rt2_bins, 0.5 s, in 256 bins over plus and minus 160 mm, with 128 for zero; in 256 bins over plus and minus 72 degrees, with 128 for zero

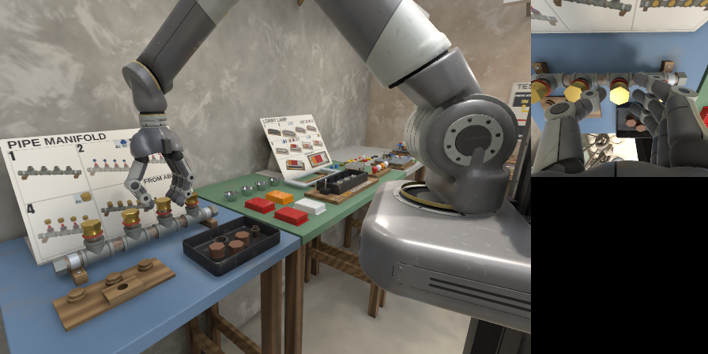R 644 64 966, 0 0 -100, -31 -95 0, 45, tips 0 -35 176, 30 31 178, 0 33 178, -30 31 178. Base. Camera 119 510 1199, 45 -85 -27, -88 -47 -1

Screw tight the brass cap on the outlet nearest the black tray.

0 128 128 128 128 128 233 179 128 128 128 128 128 128 128 128 128 128 129 128 128 128 128
